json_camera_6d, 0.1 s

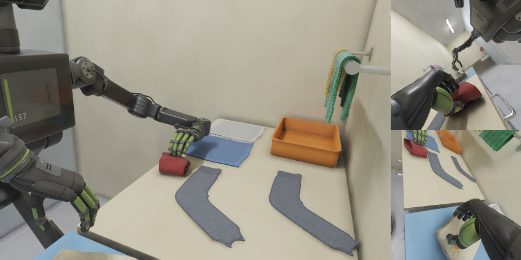R -240 170 520, -4 94 34, 93 -9 36, 48, tips 15 15 124, 21 78 126, 4 78 125, -13 79 121, -27 81 109. L -74 90 997, -34 83 -44, 23 53 82, 30, tips 15 -24 125, 21 -69 125, 4 -69 125, -13 -69 122, -28 -72 109. Base. Camera 1293, 5 -94 -34
{"right": {"position": [-0.240, 0.170, 0.520], "rotation": [-0.369, -0.330, 0.869, 0.928, -0.087, 0.361], "gripper": 0.048, "thumb": [0.015, 0.015, 0.124], "index": [0.021, 0.078, 0.126], "middle": [0.004, 0.078, 0.125], "ring": [-0.013, 0.079, 0.121], "little": [-0.027, 0.081, 0.109]}, "left": {"position": [-0.074, 0.090, 0.997], "rotation": [-0.910, -0.176, 0.375, 0.234, 0.528, 0.816], "gripper": 0.030, "thumb": [0.015, -0.024, 0.125], "index": [0.021, -0.069, 0.125], "middle": [0.004, -0.069, 0.125], "ring": [-0.013, -0.069, 0.122], "little": [-0.028, -0.072, 0.109]}, "base": [0.000, 0.000, 0.000]}

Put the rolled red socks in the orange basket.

{"right": {"position": [-0.240, 0.170, 0.520], "rotation": [-0.369, -0.331, 0.868, 0.928, -0.088, 0.361], "gripper": 0.048, "thumb": [0.015, 0.015, 0.124], "index": [0.021, 0.078, 0.125], "middle": [0.004, 0.079, 0.125], "ring": [-0.013, 0.079, 0.121], "little": [-0.028, 0.081, 0.109]}, "left": {"position": [-0.072, 0.088, 1.002], "rotation": [-0.910, -0.171, 0.377, 0.247, 0.507, 0.826], "gripper": 0.030, "thumb": [0.015, -0.024, 0.125], "index": [0.021, -0.069, 0.125], "middle": [0.004, -0.069, 0.126], "ring": [-0.012, -0.070, 0.121], "little": [-0.028, -0.072, 0.109]}, "base": [0.000, 0.000, 0.000]}
